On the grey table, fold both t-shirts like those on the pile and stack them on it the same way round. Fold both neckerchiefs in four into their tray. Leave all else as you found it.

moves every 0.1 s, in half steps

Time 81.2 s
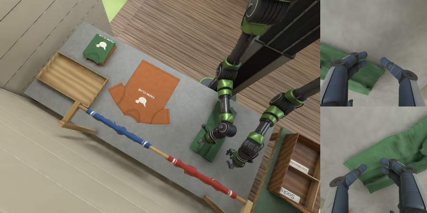C576 R583769264502600500584498554030t500476645i512523647m488523647e608718359 L620767234501600500475501403030t500524645i512477647m488477646e685717312

R438514433496446501500 L378516509498538502500
R445520438496446501500 L386520509498538502500
R457526452496450501500 L410524509500536502500
R470528467498454502500 L437528509500532502500
R482534481498466502500 L465534506500524502500
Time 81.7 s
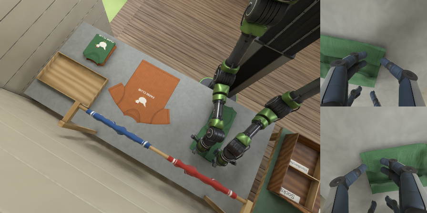C576 R573773252502600500560499580030t500476645i512523647m488523647e603714351 L600772235500600500452500412030t500524645i512477647m488477646e674711306

R494542491 L483542505
R500538498 L494536503
hold
hold
L502504500
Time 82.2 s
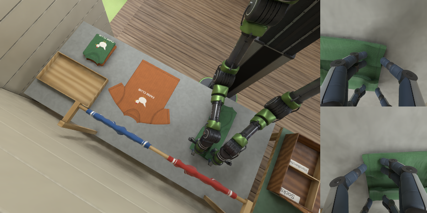C576 R572779251501600500553500585030t500476645i512523647m488523647e602714350 L597778235500600500447500415030t500524645i512477647m488477646e673711305

hold
hold
hold
R503504504 L503506504
R505512503 L503516504
R505518505 L503524506
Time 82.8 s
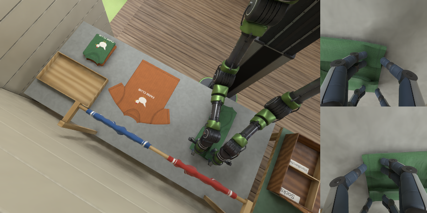C576 R572780251501600500553500585030t500476645i512523647m488523647e602714350 L598779235500600500447500415030t500524645i512477647m488477646e673711305

R507522505 L503528506
R505520505 L503526506
R505516503 L503520504
R503512504 L501514504
L503512504
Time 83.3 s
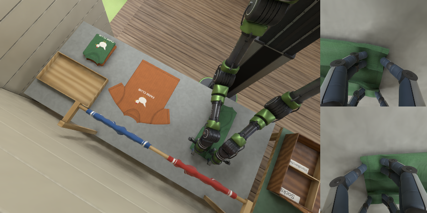C576 R572783252500600499553501585030t500476645i512523646m488523646e602714350 L598783236500600500447499415030t500524645i512478646m488477646e673710305

hold
R500506502 L502508502
Li500499501m500499501
hold
L503508504i500498501
Ri500501501m500501501
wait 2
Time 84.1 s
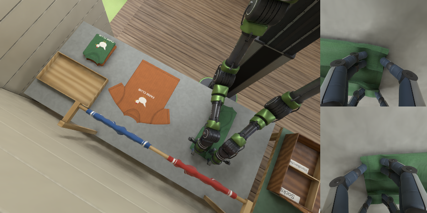C576 R572783252501600499553500585030t500476645i512523647m488523647e602714350 L598783235500600500447499415030t500524645i512477647m488477646e672710305

Rt500505500i500496500m500495500 Lt500496500i500504500m500505500
R503506504i500495500 L503508504i500505500
Rm500495500 Lt500496500m500505500
Rt500504500i500496500m500495500 L503506504t500496500i500505500m500505500
R500504502t500504500i500496500m500495500 Lt500496500i500504500
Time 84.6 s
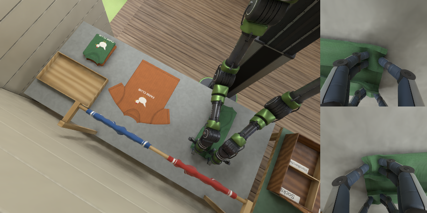C576 R573783252501600499553500585019t500481645i512518646m488517646e602714350 L598783236500600500447499415020t500519645i512483646m488483646e672710305

Rt500504500i500496500m500495500 Lt500496500i500504500m500504500
Rt500504500i500496500m500495500 Lt500496500i500504500m500504500
Rt500504500i500496500m500495500 Lt500496500i500504500m500504500
Rt500504500i500496500m500495500 Lt500496500i500504500m500504500
Rt500504500i500496500m500495500 Lt500496500i500504500m500504500
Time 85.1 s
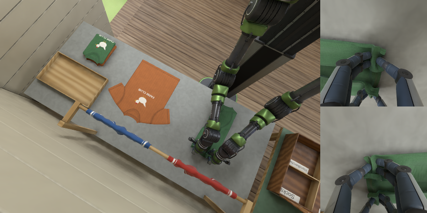C576 R573783251501600499553500585009t500486645i512513646m488511647e602714350 L598783236500600500447499415010t500514645i512487646m488488646e673710305

Rt500504500i500496500m500495500 Lt500496500i500505500m500504500
R501506504t500505500i500495500m500494500 Lt500496500i500505500m500505500
Rt500505500i500495500m500494499 L502508502t500501500i500505500m500505500
Rt500500499i500495500m500493499 Lt500501500i500506500m500505500
R501506504t500500499i500494499m500498499 L502508502i500506500m500506500
Ri500493499 L502506502i500502499m500506499
